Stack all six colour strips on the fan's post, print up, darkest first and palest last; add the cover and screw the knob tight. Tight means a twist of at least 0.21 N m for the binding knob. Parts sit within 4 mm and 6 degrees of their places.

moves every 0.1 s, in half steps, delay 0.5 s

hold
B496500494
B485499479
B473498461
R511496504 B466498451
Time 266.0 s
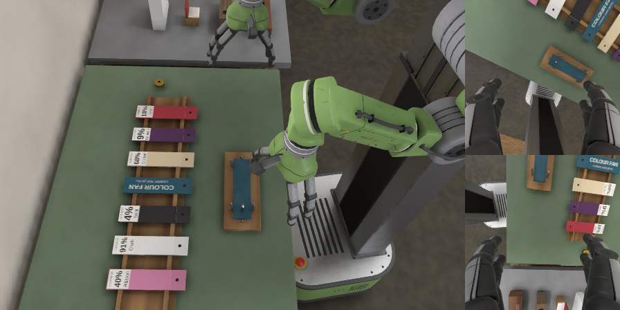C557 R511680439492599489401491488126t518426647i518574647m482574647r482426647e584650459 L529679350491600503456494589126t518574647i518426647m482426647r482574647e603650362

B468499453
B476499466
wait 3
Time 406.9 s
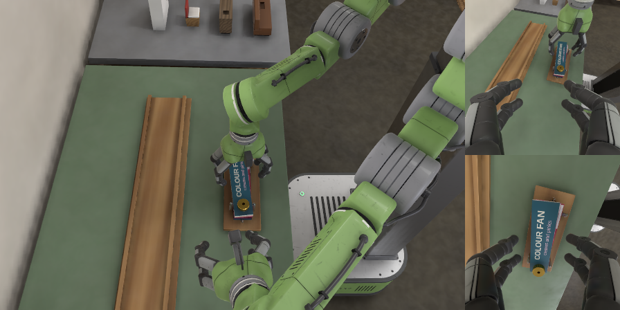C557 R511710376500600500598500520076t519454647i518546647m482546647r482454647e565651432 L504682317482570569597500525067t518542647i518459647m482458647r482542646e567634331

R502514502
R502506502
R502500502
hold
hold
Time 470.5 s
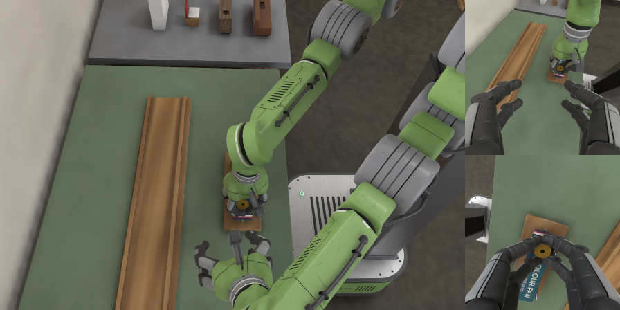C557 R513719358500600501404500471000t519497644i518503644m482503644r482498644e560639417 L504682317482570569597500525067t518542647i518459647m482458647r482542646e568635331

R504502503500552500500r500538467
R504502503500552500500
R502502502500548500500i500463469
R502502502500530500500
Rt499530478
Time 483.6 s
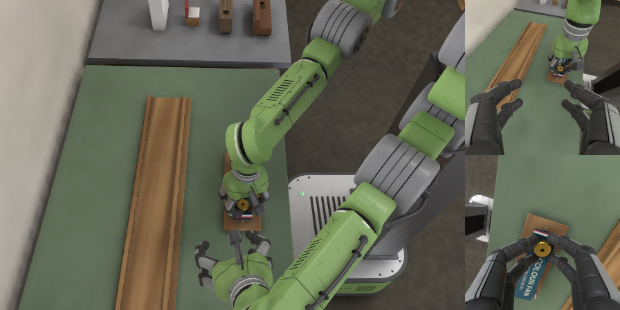C557 R513718358500600500406500466011t518487647i518514647m482514647r482486647e560639417 L504682317482570569597500525067t518542647i518459647m482458647r482542646e568635331

R502506502500508500500t500522489i500472483m500473483r500528482
R502504502500526500500t500527485i500465476m500467476r500535475
R502502502500538500500t499523486i500468478
R504502503500542500500t499521486i500466475m500465474r500537473
R504502503498544500500t498524483i500462471m500462470r500540469
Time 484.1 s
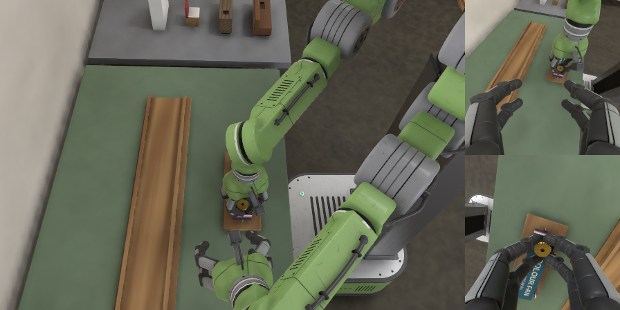C557 R513718358500600500406500466004t519489647i518510647m482508647r482492648e560639417 L504682317482570569597500525067t518542647i518459647m482458647r482542646e568635331

R502502502498544500500t498527480i500459466m500458465r500543464
R502502502500544500500m500460467r500540465
R504502503500544500500r500539466
R504502503500544500500i500462469
R504502503500546500500t498529479i500463469m500458465
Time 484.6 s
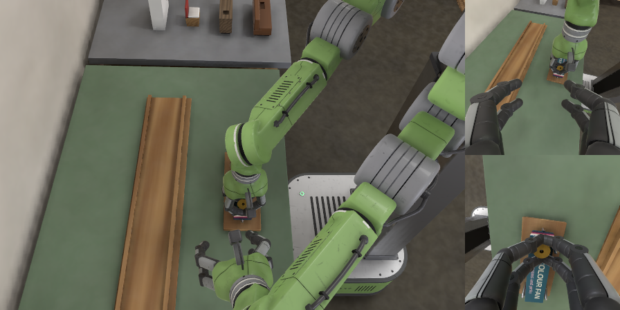C557 R513719358500600501400500492000t520498644i518504644m482503644r482497645e560637417 L504682317482570569597500525067t518542647i518459647m482458647r482542646e568635331

R504504503500536500500r500538467
R504504503500520500500t498531478
Rt498532478
hold
Rr500536468
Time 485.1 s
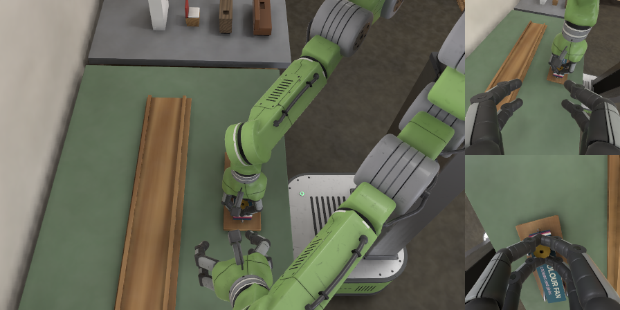C557 R513719358500600500405500530000t520495645i518500643m482506645r482500643e559636417 L504682317482570569597500525067t518542647i518459647m482458647r482542646e568635331

Rt498529480i500468474m500458469r500533472
Rt499515491i500485490m500475486r500515489
Rt499497499i500508501m500499498r500491501
Rt499491501i500517504m500509501r500482503
Rm500509502r500481504
Rt499493503i500519506r500478506
Rt498492503i500522507m500509503r500475506
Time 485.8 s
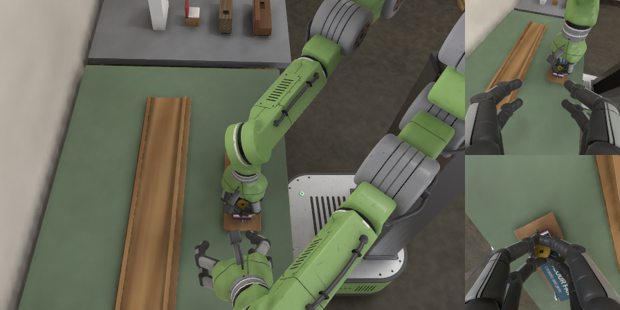C557 R513719358500600500409500542000t520492645i518500642m482507645r482501643e559636417 L504682317482570569597500525067t518542647i518459647m482458647r482542646e567635331

Rt498491504i500526508m500511504r500472507
Rt498490504i500529508m500512504r500468507
R506502501t499490504i500533508m500513504r500465507
R506496501502496500500t499489504i500536508m500513505r500462507
R506492501502484500500t500497501i500510502m500508503r500477503
R508488501500464500500t500503499i500491498
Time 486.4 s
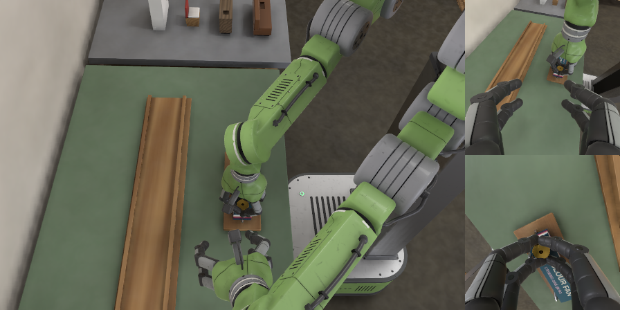C557 R513719358500600499409500542000t519488644i518501641m482510644r482500641e559636417 L504682317482570569597500525067t518542647i518459647m482458647r482542646e568635331

R508492501500442500500t501505499i500485498m500497499r500484503
R504496503500430500500t501504499i500488498m500494498r500502501
R502496502500426500500m500493498r500517499
R502502502500432500500r500519498
R502506502500446500500r500514498
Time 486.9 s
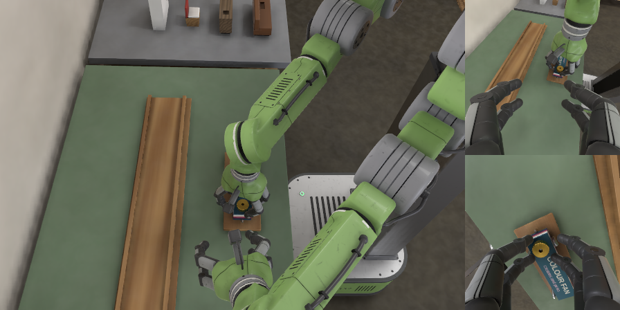C557 R512717358500600500407500538039t518478648i518533649m482523648r482477646e559635417 L504682317482570569597500525067t518542647i518459647m482458647r482542646e567635331

R502506502500466500500i500499500
R502502502500484500500r500503499
R502500502
Re505550507
Rm500501500
